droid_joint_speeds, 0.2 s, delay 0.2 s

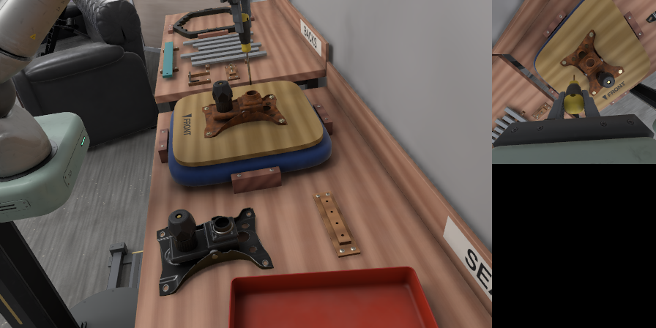R joints -9 46 38 68 -27 74 -96, 589 309 307, 1 0 -100, -63 -78 0, 31. Torso joints 559. Base. Camera 492 -770 624, 4 81 -58, 99 -13 -11

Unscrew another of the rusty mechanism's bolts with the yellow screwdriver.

[-0.22, -0.42, -0.37, 0.53, 0.36, -0.28, 1.93, 0.81, 0.000, 0.000, 0.000, 0.00]
